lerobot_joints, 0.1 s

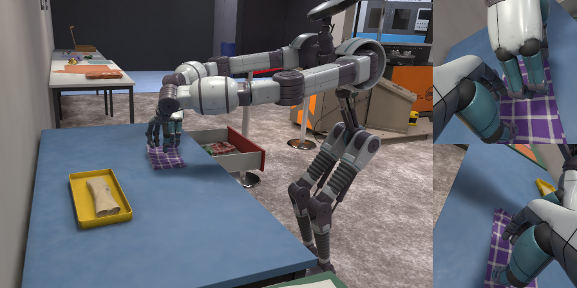R joints 105 24 -85 70 97 -55 -29, 867 26 920, 0 -2 -100, 35 93 -2, 57, tips 21 19 153, 30 97 155, 6 97 154. L joints 108 20 -89 43 116 -62 -59, 954 84 913, -1 2 -100, -29 96 2, 57, tips 21 -20 153, 30 -97 155, 6 -97 154. Torso joints 450. Base. Camera 1294 1514 1433, -36 -87 -33, -93 37 4
{"right_j1.pos": 105.3, "right_j2.pos": 24.2, "right_j3.pos": -84.6, "right_j4.pos": 70.0, "right_j5.pos": 96.8, "right_j6.pos": -54.9, "right_j7.pos": -29.4, "right_grip.pos": 48, "right_thumb_x.pos": 21.5, "right_thumb_y.pos": 19.3, "right_thumb_z.pos": 153.0, "right_index_x.pos": 29.7, "right_index_y.pos": 96.7, "right_index_z.pos": 154.7, "right_middle_x.pos": 6.0, "right_middle_y.pos": 97.0, "right_middle_z.pos": 154.3, "left_j1.pos": 108.2, "left_j2.pos": 19.7, "left_j3.pos": -88.6, "left_j4.pos": 43.1, "left_j5.pos": 116.2, "left_j6.pos": -62.4, "left_j7.pos": -58.7, "left_grip.pos": 48, "left_thumb_x.pos": 21.3, "left_thumb_y.pos": -19.5, "left_thumb_z.pos": 153.1, "left_index_x.pos": 29.9, "left_index_y.pos": -96.6, "left_index_z.pos": 154.6, "left_middle_x.pos": 5.7, "left_middle_y.pos": -96.8, "left_middle_z.pos": 154.1, "t1.pos": 449.9, "forward.pos": 0.0, "left.pos": 0.0, "turn_left.pos": 0.0}

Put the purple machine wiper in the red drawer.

{"right_j1.pos": 104.1, "right_j2.pos": 21.8, "right_j3.pos": -83.1, "right_j4.pos": 65.9, "right_j5.pos": 99.8, "right_j6.pos": -56.7, "right_j7.pos": -39.0, "right_grip.pos": 48, "right_thumb_x.pos": 21.5, "right_thumb_y.pos": 19.1, "right_thumb_z.pos": 153.0, "right_index_x.pos": 29.7, "right_index_y.pos": 96.8, "right_index_z.pos": 154.7, "right_middle_x.pos": 6.0, "right_middle_y.pos": 97.1, "right_middle_z.pos": 154.2, "left_j1.pos": 107.4, "left_j2.pos": 13.9, "left_j3.pos": -86.6, "left_j4.pos": 32.4, "left_j5.pos": 118.7, "left_j6.pos": -68.7, "left_j7.pos": -71.0, "left_grip.pos": 48, "left_thumb_x.pos": 21.4, "left_thumb_y.pos": -19.3, "left_thumb_z.pos": 153.1, "left_index_x.pos": 29.9, "left_index_y.pos": -96.7, "left_index_z.pos": 154.6, "left_middle_x.pos": 5.8, "left_middle_y.pos": -96.9, "left_middle_z.pos": 154.1, "t1.pos": 449.4, "forward.pos": 0.0, "left.pos": -0.2, "turn_left.pos": 0.0}
